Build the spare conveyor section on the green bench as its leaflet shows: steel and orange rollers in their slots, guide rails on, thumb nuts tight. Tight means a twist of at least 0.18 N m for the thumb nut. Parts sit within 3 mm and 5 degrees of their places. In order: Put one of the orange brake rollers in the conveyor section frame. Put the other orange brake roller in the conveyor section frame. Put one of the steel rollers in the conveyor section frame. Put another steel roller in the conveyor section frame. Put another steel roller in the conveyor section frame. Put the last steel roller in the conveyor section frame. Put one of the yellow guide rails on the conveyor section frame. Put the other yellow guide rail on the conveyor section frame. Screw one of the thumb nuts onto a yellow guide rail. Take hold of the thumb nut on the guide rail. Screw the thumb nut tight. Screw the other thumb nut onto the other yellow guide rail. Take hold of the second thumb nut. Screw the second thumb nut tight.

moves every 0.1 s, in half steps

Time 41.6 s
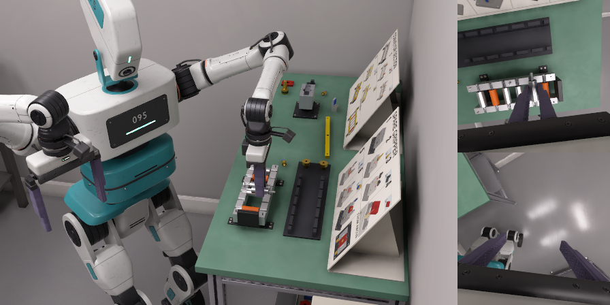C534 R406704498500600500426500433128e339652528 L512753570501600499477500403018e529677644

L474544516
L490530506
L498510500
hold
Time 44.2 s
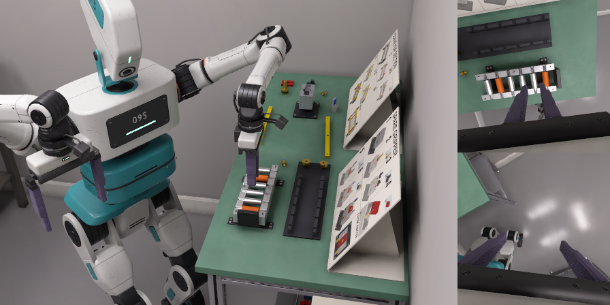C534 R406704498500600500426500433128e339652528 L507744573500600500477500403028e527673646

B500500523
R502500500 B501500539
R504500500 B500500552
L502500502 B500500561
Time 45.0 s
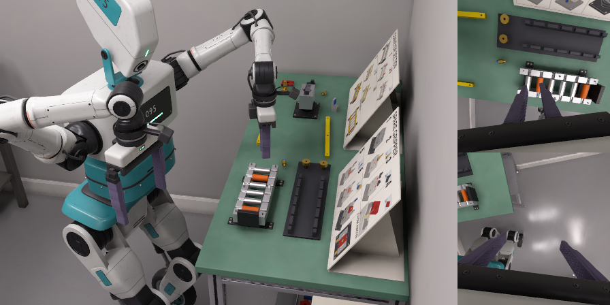C534 R446704504500600500450500413128e373652513 L518744608500600500508500400028e515673683

R498500500 B500500546
L500500498500500500500 B500500532
B500500517
R496500498 L500500496
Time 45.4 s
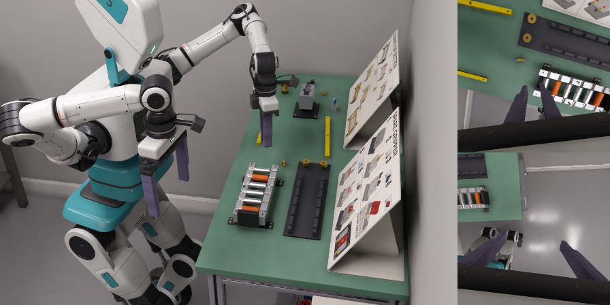C534 R458704509500600500459500409128e385652510 L519744620500600500519500402028e508673694

hold
hold
hold
L504500504500498500500
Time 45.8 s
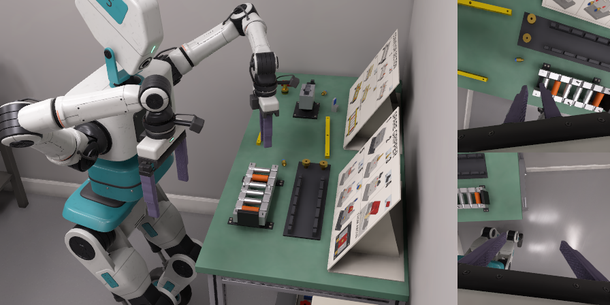C534 R457704509500600500459500409128e384652510 L519744619500600500519500402028e508673694

L518500516500490500500
L536502532500478500500
L554504550500466500500
L568504562500458500500
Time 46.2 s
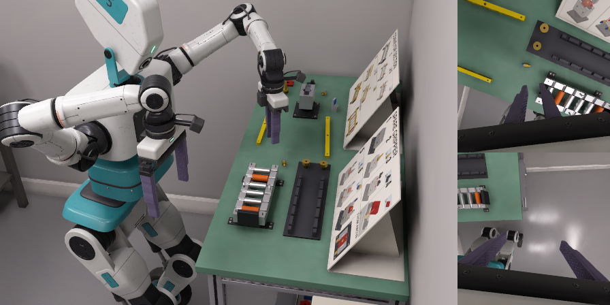C534 R457704509500600500459500409128e384652510 L527744626500600500534500406028e507675699

L572502566500454500500e490510536
L574502566500452500500e490508530
L574502566500454498500e494510524
L574504568502454498500
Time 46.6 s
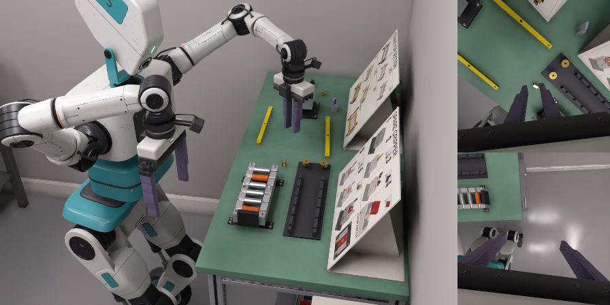C534 R457704509500600500459500409128e384652510 L543745641500600499565500424028e505678706

L574504568502454500500
L574504566500454500500
L574504566500454498500
L574504568502454498500
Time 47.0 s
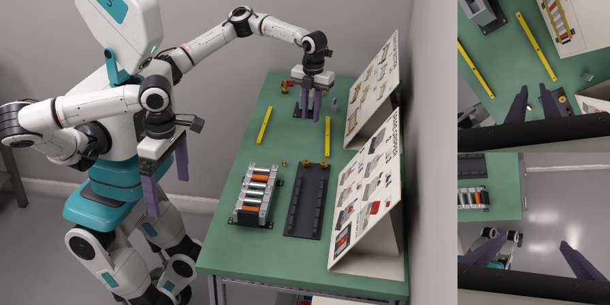C534 R457704509500600500459500409128e384652510 L560746656499600499588500452028e506681708

L574506566502452498500e508504486
L570516562500454498500e512506482
L552544546500468498500
L530572526502484498500
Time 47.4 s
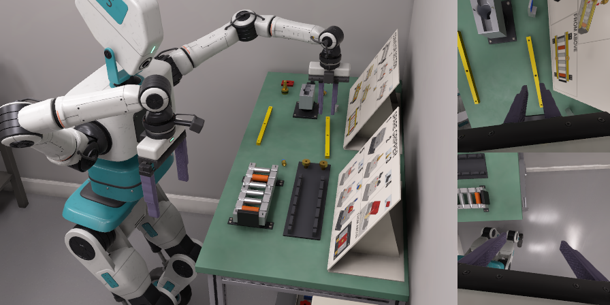C534 R457704509500600500459500409128e384652510 L574751669499600499598500482028e508684705

L514572510
L504554502
L500528498
hold
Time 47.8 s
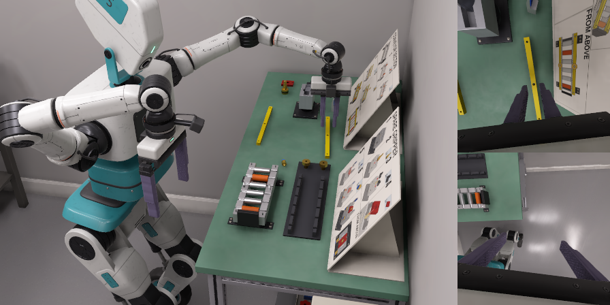C534 R457704509500600500459500409128e384652510 L576763670500600500599500484028e510689705

L500500498
hold
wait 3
L502500500
hold
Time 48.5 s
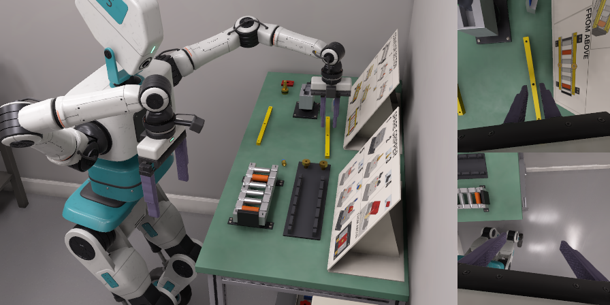C534 R457704509500600500459500409128e384652510 L576763670500600500599500484028e510689705

hold
hold
L498522498
L498546498498498500500
L498554500
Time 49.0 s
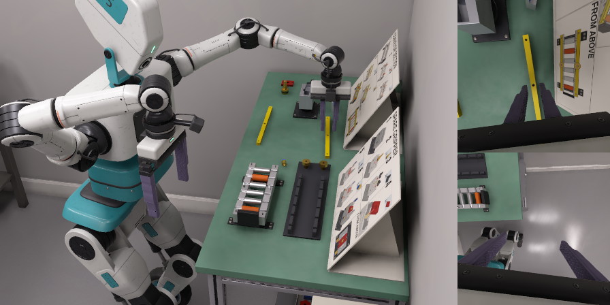C534 R457704509500600500459500409128e384652510 L576768670500600500599500485028e510691706

L498544500500500500500
L498526500
L500508500
hold
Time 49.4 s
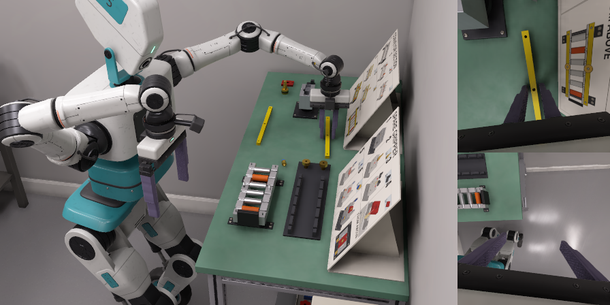C534 R457704509500600500459500409128e384652510 L575774670500600500599500485028e511693706

L500500500500500500472
hold
hold
hold
hold
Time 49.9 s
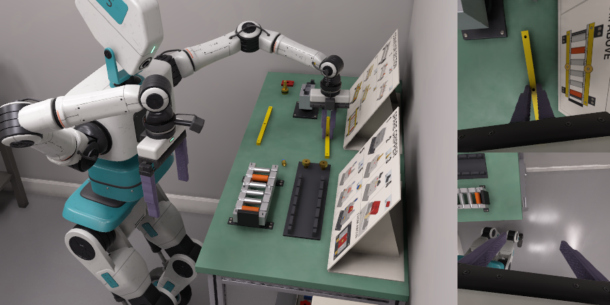C534 R457704509500600500459500409128e384652510 L575774670500600500599500485014e511693706

hold
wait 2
L500468500
L502436500
L500412500
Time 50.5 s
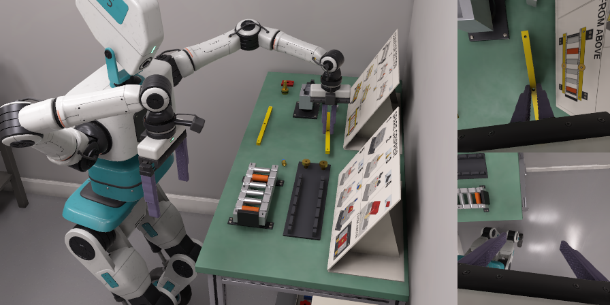C534 R458704509500600500459500409128e384652510 L575769670500600500599500485013e510691706

L496404496e492458492
L484408476
L468424452500502500500
L456454430
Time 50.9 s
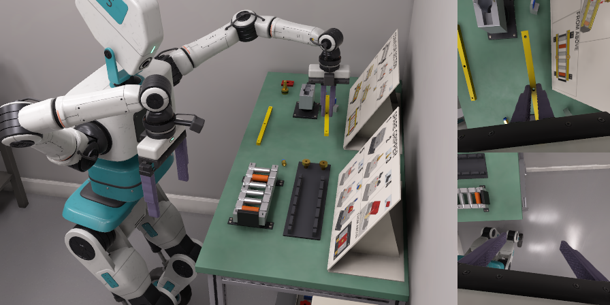C534 R457704509500600500459500409128e384652510 L573750666500600500599499485013e508682705

L448480418500502502500
L444494412500502502500
L442498412500502502500e502480474
L442498412e504480468
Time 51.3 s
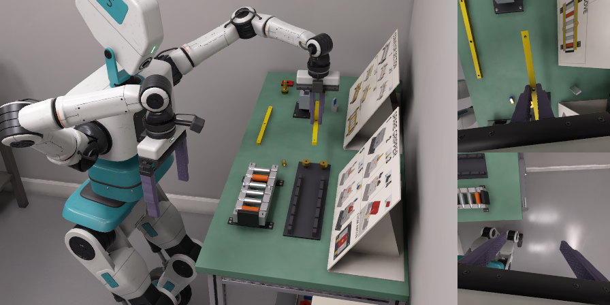C534 R458704509500600500459500409128e384652510 L561745648500600500599500483013e508678700

L442498412498502500500e504482466
L442500410498504500500
L444500410
L442500412
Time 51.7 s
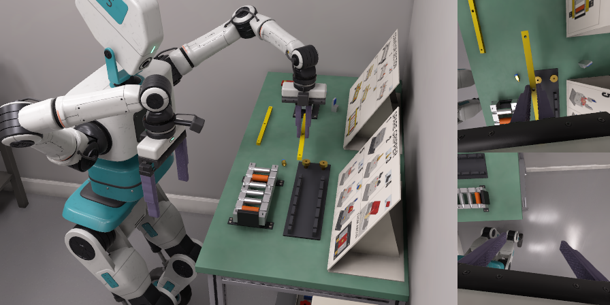C534 R457704509500600500459500409128e384652510 L548745628501600500598499481013e509675691

L442500412500502502500
L444500412e502484438
L444500412498502500500e498482436
L444498412e496488434
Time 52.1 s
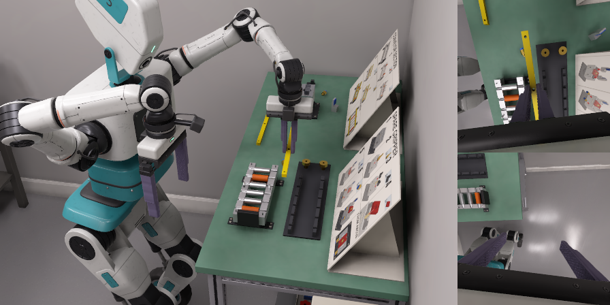C534 R458704509500600500459500409128e384652510 L536745609500600501598500480013e510671677

L442500412498502500500e494494430
L444512416500504500500e492498428
L450524422e494506432
L468538448e500516454
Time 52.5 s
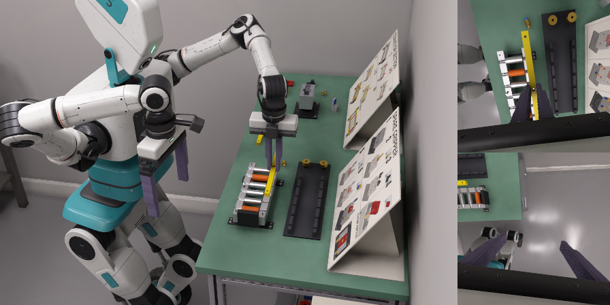C534 R457704509500600500459500409128e384652510 L522748588500600501598500478013e508671661

L486546476498502500500e504516480
L496532494
hold
hold
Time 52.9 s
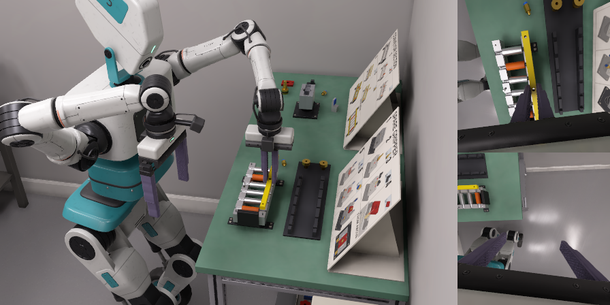C534 R458704509500600500459500409128e384652510 L520754585500600500597500477013e509673658

hold
L498502500
L496508500
L498518500
L500522500
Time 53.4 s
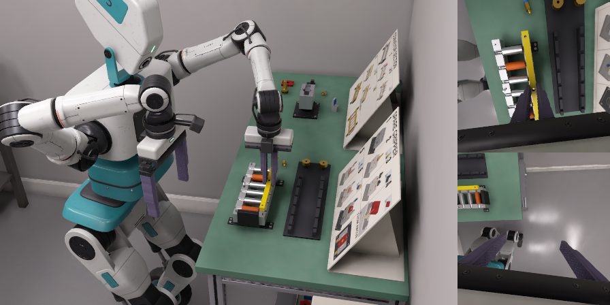C534 R457704509500600500459500409128e384652510 L519755585500600500597500477013e509674658

L500516500
hold
hold
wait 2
L500502502
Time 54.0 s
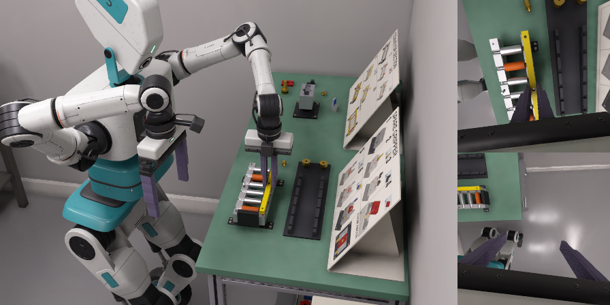C534 R457704509500600500459500409128e384652510 L519758585500600500597500477013e509675658

L500506502
L500510500
L500512500
L500512500
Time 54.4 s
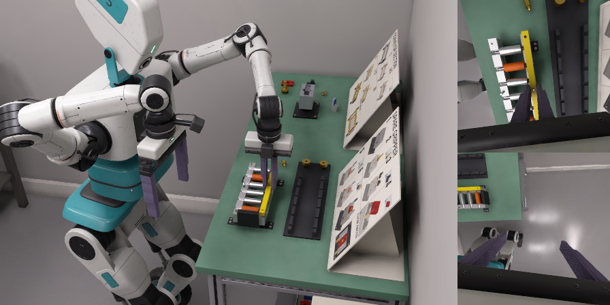C534 R457704509500600500459500409128e384652510 L519760585500600500597500477013e510676658

hold
L500502500500498502500
hold
hold
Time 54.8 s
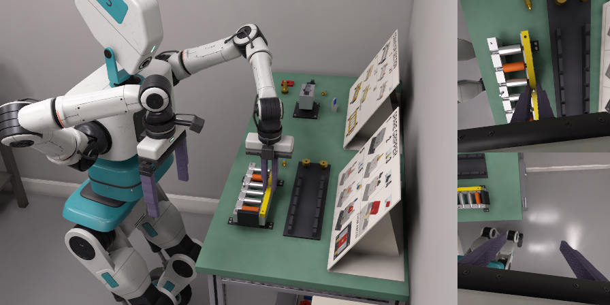C534 R457704509500600500459500409128e384652510 L519761585499600500597501478013e510677657

L500500500500500500510
hold
hold
hold
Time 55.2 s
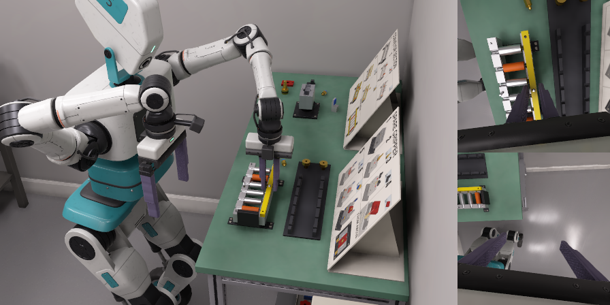C534 R457704509500600500459500409128e384652510 L519761585499600500597501478023e510677657

L500494500
L500468502
L500442508
L500436538
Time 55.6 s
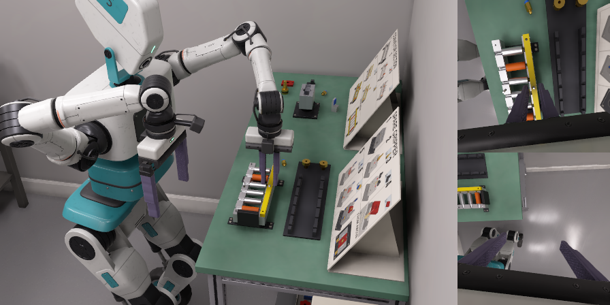C534 R458704509500600500459500409128e384652510 L520756585499600500597501478023e509674659

L500444572
L502466594e494474590
L502486602
L502496606502502500500
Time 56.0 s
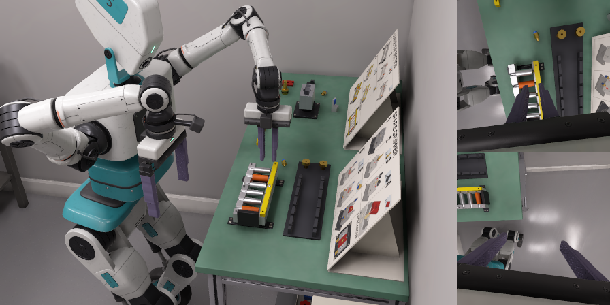C534 R457704509500600500459500409128e384652510 L520746604500600499597500478023e508669678

L504500606
L502502608
L502500608502500502503
L502500606e468518598
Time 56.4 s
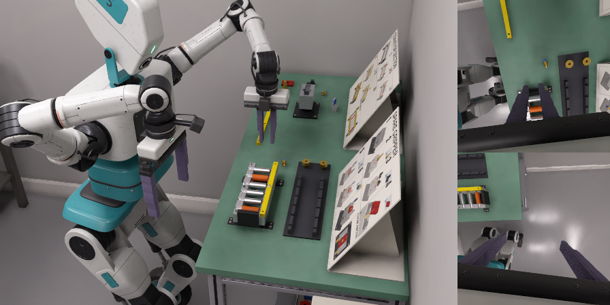C534 R457704509500600500459500409128e384652510 L520746625500600499597500477023e505672702

L502502608
L502500606
L502500608
L502500608
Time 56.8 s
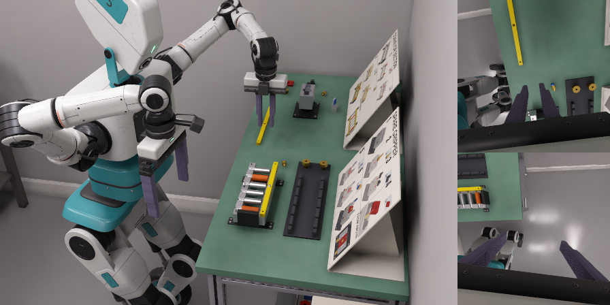C534 R457704509500600500459500409128e384652510 L521746649500600499597500477026e496680723

L504500608
L504502608
L502502606
L502502606
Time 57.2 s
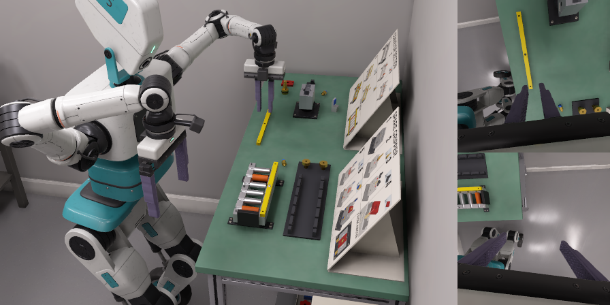C534 R457704509500600500459500409128e384652510 L521746675500600499597500477026e484696738

L502508604
L502538580
L502568552
L502574528
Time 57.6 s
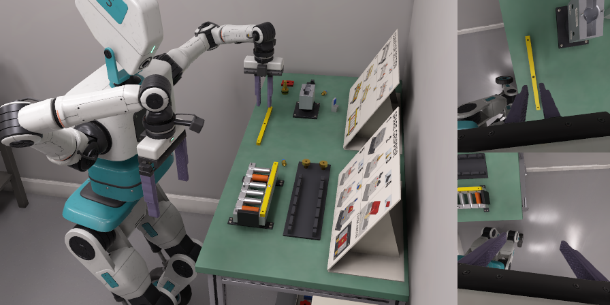C534 R457704509500600500459500409128e384652510 L522754692499600499597500477026e473709745

L500560510
L500532502
hold
hold
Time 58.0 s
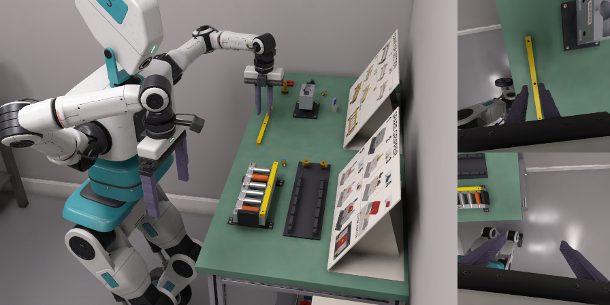C534 R457704509500600500459500409128e384652510 L522762694499600500597501477026e471712746

hold
L502524498500500498500
L504548496500502498500
L502554498
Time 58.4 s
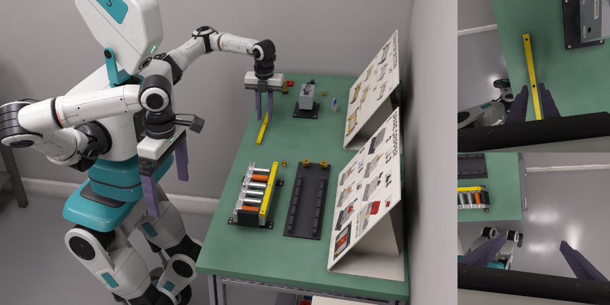C534 R457704509500600500459500409128e384652510 L522769693500600500597500476026e471712746

L502546500
L500526500
L500508500
hold
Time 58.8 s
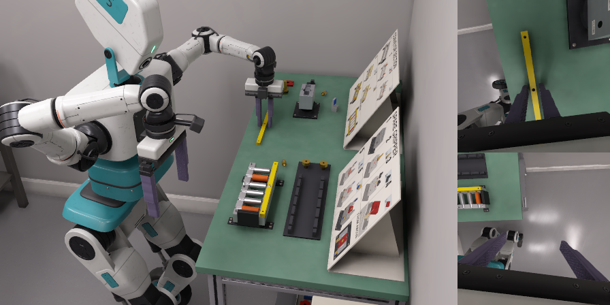C534 R457704509500600500459500409128e384652510 L522774693500600500597500476026e470713746

L500500500498500500474
hold
hold
hold
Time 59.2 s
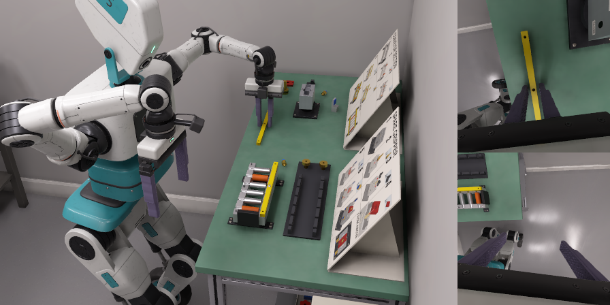C534 R457704509500600500459500409128e384652510 L522774693500600499597500476023e469713747

hold
hold
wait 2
L500472500
L500440500
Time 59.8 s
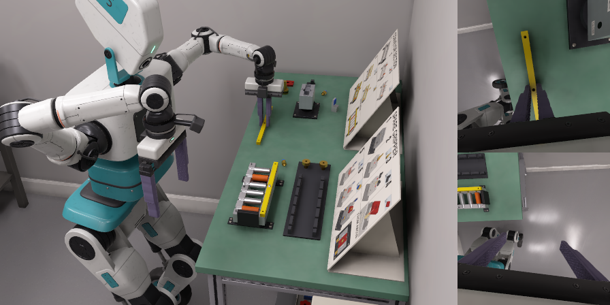C534 R458704509500600500459500409128e384652510 L522772693500600499597500476013e470713747

L500418500
L498408496502500500500
L494410478
L492422456
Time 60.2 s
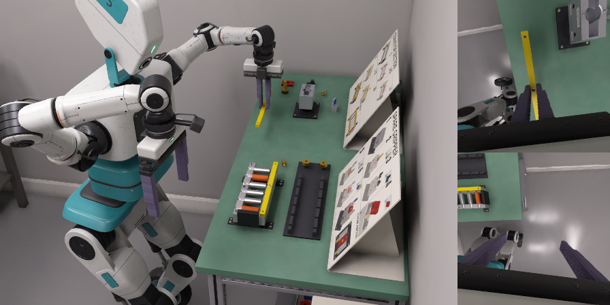C534 R457704509500600500459500409128e384652510 L522753691501600500597499476013e474708745

L486448430
L482474410
L480490404
L480498402
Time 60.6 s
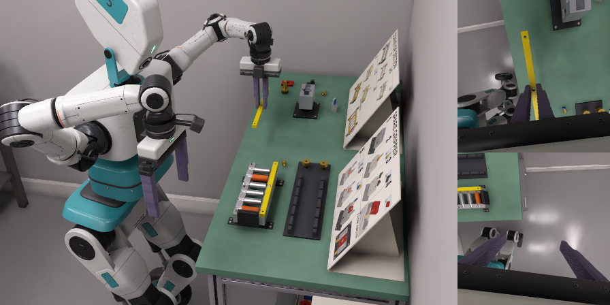C534 R457704509500600500459500409128e384652510 L518745673501600501597500476013e485696737

L480502400
L480502400e548446442
L480502400e546446434
L480500400496498500500e544452426
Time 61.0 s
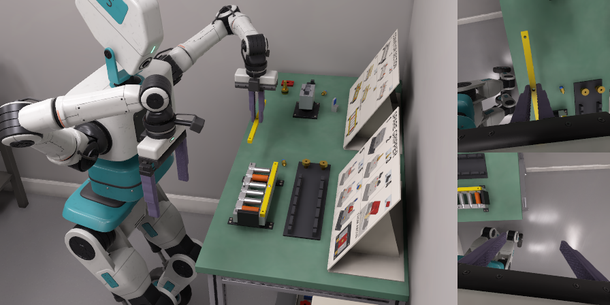C534 R457704509500600500459500409128e384652510 L514745651500600501597500476013e497684724

L480500400
L482502400
L482502400498500500500
L480502400e528468406
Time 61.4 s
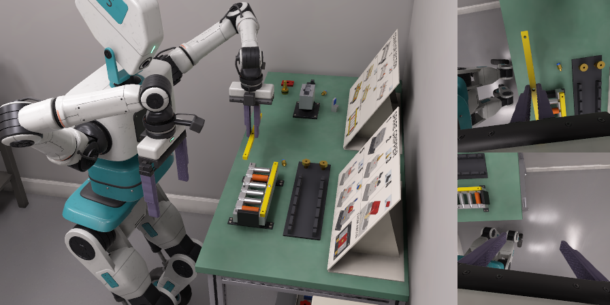C534 R458704509500600500459500409128e384652510 L509745630500600501597500477013e506676704

L480500400e520472404
L482500400e516480404
L482500400e510486402
L482502400e504490404
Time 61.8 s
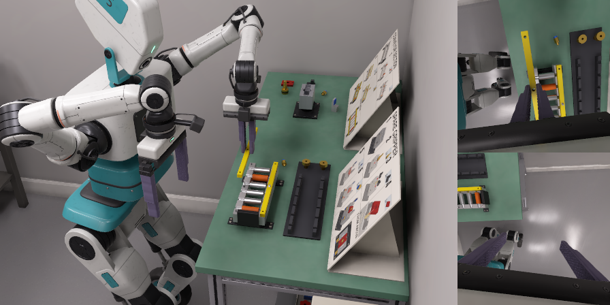C534 R458704509500600500459500409128e384652510 L504745608500600501597500477013e509671682

L482514404e502498406
L484526414
L490540444
L496544476
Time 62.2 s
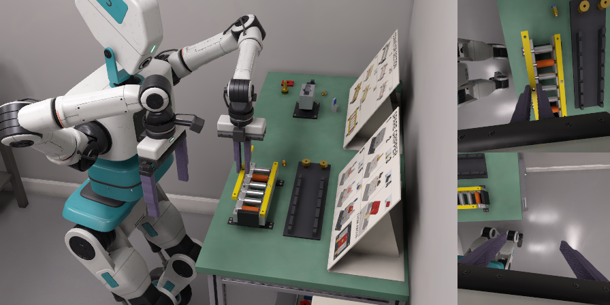C534 R457704509500600500459500409128e384652510 L500750590500600501597500477013e509672663

L502528494
hold
hold
L500500500
hold
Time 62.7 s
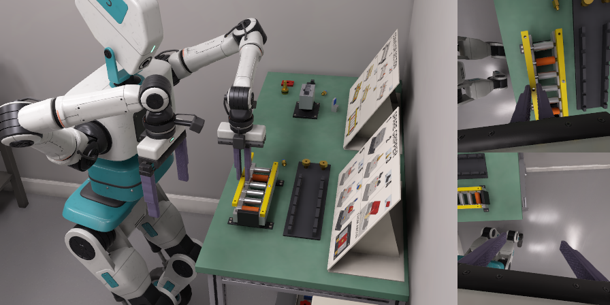C534 R457704509500600500459500409128e384652510 L501754589500600500597500477013e510674663

L502504500
L502510500
L502518500
L500522500
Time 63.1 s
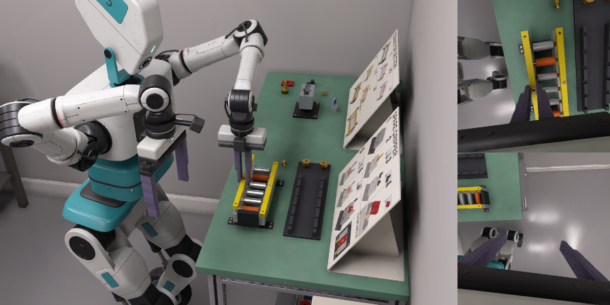C534 R457704509500600500459500409128e384652510 L501757589500600500597500477013e510675662

L498514500
hold
hold
hold
L502504500
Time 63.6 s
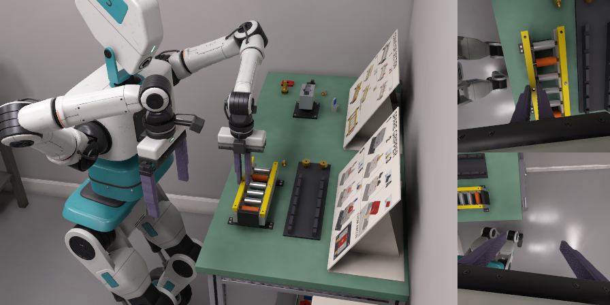C534 R457704509500600500459500409128e384652510 L501758589500600500597500477013e511676662

L502510500
L500512500
L500512500
hold
